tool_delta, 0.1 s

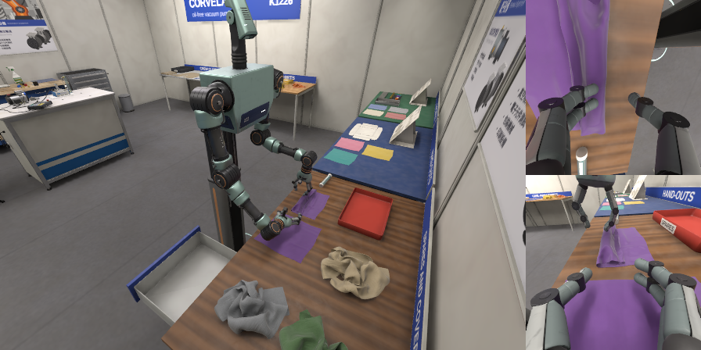R 143 862 936, 52 31 80, 84 0 -54, 59, tips 0 -39 146, 12 37 147, -12 38 147. L 215 854 1131, -12 99 8, -83 -14 53, 42, tips 0 30 145, 12 -29 147, -12 -29 147. Base. Camera 1716, -1 55 84, 100 2 0

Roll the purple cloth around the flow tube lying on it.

R500500500500500500501t500500500i500500500m500500500 L500500502500500500501t500499501i500500500m500500500 B500500500
